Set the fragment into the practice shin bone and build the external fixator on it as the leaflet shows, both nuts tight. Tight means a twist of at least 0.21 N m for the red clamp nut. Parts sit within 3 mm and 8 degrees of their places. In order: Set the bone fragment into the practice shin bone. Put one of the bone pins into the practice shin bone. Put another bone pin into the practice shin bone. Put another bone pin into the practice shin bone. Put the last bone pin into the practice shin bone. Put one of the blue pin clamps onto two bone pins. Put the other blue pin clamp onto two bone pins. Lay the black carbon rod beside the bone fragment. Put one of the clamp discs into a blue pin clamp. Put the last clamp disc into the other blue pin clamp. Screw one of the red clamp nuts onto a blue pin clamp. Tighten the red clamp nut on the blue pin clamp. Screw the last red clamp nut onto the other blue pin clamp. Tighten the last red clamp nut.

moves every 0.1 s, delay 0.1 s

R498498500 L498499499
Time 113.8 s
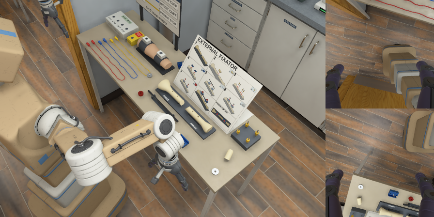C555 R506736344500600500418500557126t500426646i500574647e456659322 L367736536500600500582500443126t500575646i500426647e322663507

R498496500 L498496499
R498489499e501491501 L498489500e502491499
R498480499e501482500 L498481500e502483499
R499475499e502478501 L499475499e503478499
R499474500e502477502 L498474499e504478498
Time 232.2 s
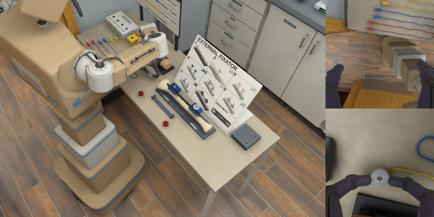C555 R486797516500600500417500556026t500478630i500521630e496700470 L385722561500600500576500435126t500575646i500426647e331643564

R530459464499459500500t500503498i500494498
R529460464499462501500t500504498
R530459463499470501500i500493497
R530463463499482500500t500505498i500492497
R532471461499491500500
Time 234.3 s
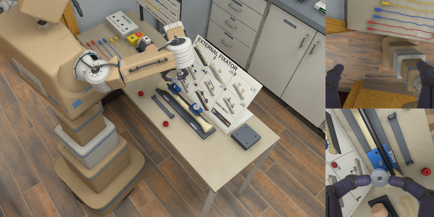C555 R516768480500600499401500484026t500478629i500521630e516676432 L385722561500600500576500435126t500575646i500426647e331643564

R499506492
R500506495
R499504498
R499504499
R499503500
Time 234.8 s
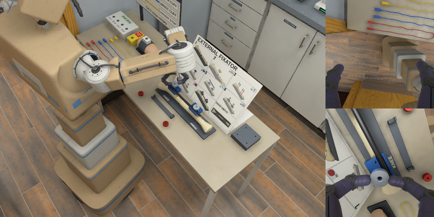C555 R516772477500600499401500484026t500478629i500521630e517678429 L385722561500600500576500435126t500575646i500426647e331643564

R499504499e499500504
R499505499
R500505500500500499500
R501505501
R501504501
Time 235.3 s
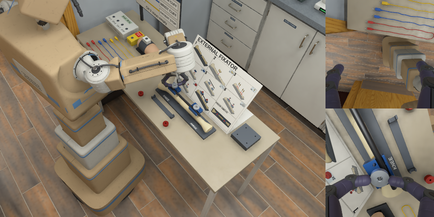C555 R516775477501600499401500484026t500478629i500521630e517679431 L385722561500600500576500435126t500575646i500426647e331643564

R500503500
hold
hold
hold
Rt500501500i500498499
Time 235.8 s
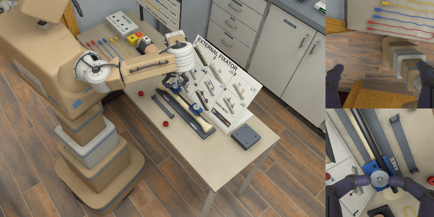C555 R517777478501600499401501484027t500478630i500521630e517680431 L385722561500600500576500435126t500575646i500426647e331643564

R499498499t500501500i500499500
Rt500498500i500502500
Rt500495500i500504500
Ri500504500
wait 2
Ri500501500
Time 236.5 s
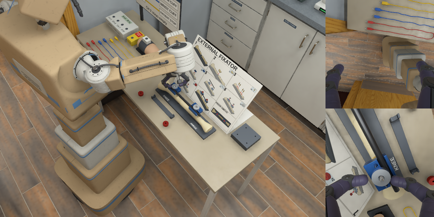C555 R517777477501600499401501484035t500473630i500525631e517680431 L385722561500600500576500435126t500575646i500426647e331643564

R499498499
R499497499
R499494500
R499489500
R493486500500496500500
R483484502500488500500
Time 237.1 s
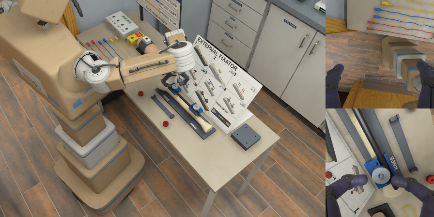C555 R517775478501600499401501484037t500473630i500526631e517678431 L385722561500600500576500435126t500575646i500426647e331643564

R469486505500480500500
R457492507500475501500
R449500509500472501500t500499500i500502500
R447507509500469501500e490499532
R450517508500468500500
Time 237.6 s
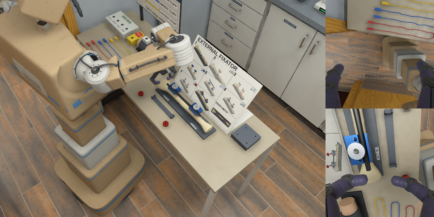C555 R499770481501600500414501449037t500473630i500526631e515675437 L385722561500600500576500435126t500575646i500426647e331643564

R455527507500468501500
R461533506500468501500
R468534505500470501500
R473529503501473501500
R481520502501478500500
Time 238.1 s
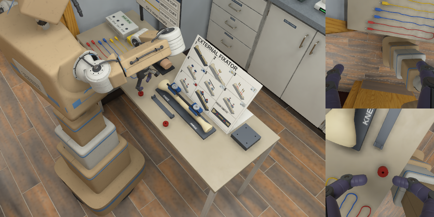C555 R476785485500600499458499409039t500472630i500528631e508684456 L385722561500600500576500435126t500575646i500426647e331643564

R490510500501484500500
R496503499
hold
R500499499
hold
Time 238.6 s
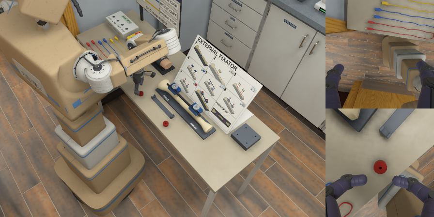C555 R471791486500600500480500402040t500472630i500528631e505688460 L385722561500600500576500435126t500575646i500426647e331643564

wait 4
R501502498
R501506498
R501512498
R500517498
R500519498
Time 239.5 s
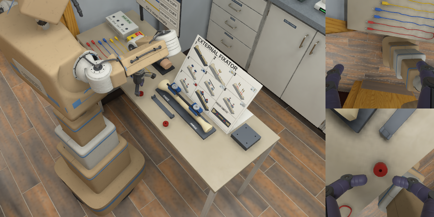C555 R472794486500600500480500402040t500472630i500528631e505691460 L385722561500600500576500435126t500575646i500426647e331643564

R500518499
R500513499
R500508499t500506500i500495500
R499503499
R500500499i500495500
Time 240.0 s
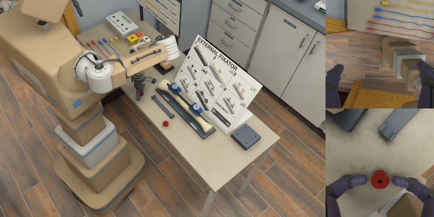C555 R472803485500600500480500402035t500475630i500526631e504698461 L385722561500600500576500435126t500575646i500426647e331643564

Rt500502500i500495500
Rt500501500i500495500
Rt500502500i500495500
Rt500500499i500496498
Rt500506497i500488494
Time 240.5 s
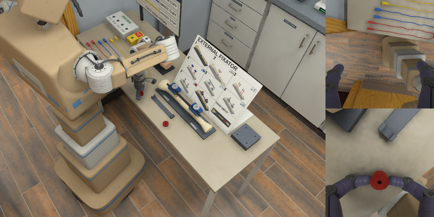C555 R472803485500600500480500402026t500478630i500520631e505698460 L385722561500600500576500435126t500575646i500426647e331643564

Rt500511493i500481488
Rt500513493i500480488
Rt500515493i500479489
hold
hold
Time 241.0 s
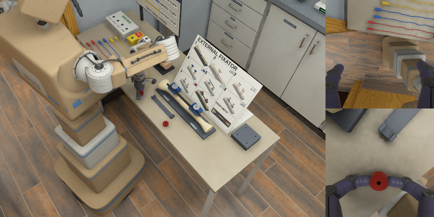C555 R472803485500600500480500402022t500479629i500518629e505698460 L385722561500600500576500435126t500575646i500426647e331643564

hold
R499494499e498494503
R501489498500499500500
R509482496500494500500
R519477494500489500500e513485482
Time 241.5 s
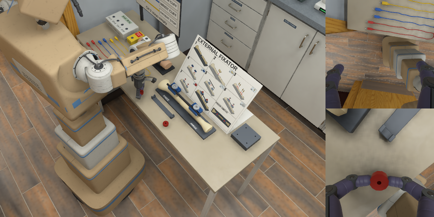C555 R472800485500600500482500402022t500479629i500519630e505695461 L385722561500600500576500435126t500575646i500426647e331643564

R528469492500484500500e518480473
R535463490500481500500
R537461489499479500500
R537460489499478500500
R538461489500477500500
